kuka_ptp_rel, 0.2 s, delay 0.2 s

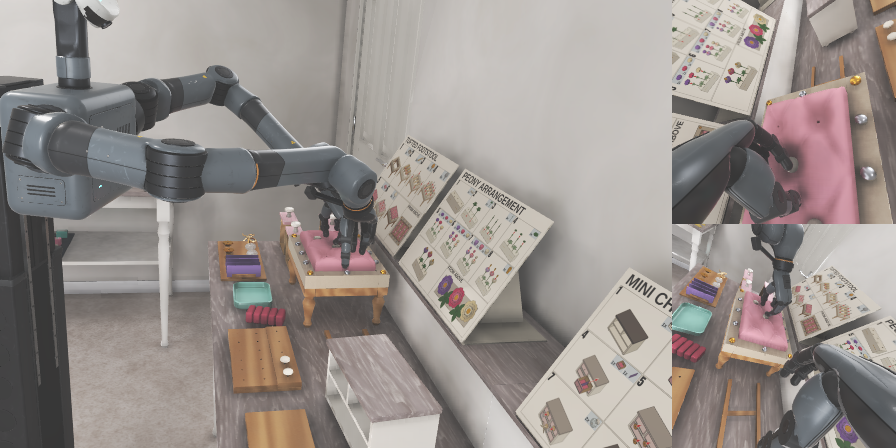R joints 81 39 -74 75 108 -54 -31, 650 11 277, 0 0 -100, 23 97 0, 76, tips 17 1 124, 28 93 125, 6 93 125, -13 40 66. L joints 77 83 -99 105 81 -36 8, 587 346 194, -10 23 -97, -83 52 20, 14, tips 17 -23 124, 25 -64 123, 6 -44 74, -13 -40 66. Torso joints 743. Base. Camera 677 -1238 759, -5 95 -32, 99 8 8

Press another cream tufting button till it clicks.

R: PTP_REL {A1 -0.04, A2 0.16, A3 0.02, A4 0.17, A5 0.02, A6 0.03, A7 0.00}
R: GRIP(76.3)
L: PTP_REL {A1 0.96, A2 1.04, A3 0.68, A4 1.10, A5 0.82, A6 -1.44, A7 -0.32}
L: GRIP(20.3)
L: SET_index({index_x 0.0, index_y -2.4, index_z 0.3})
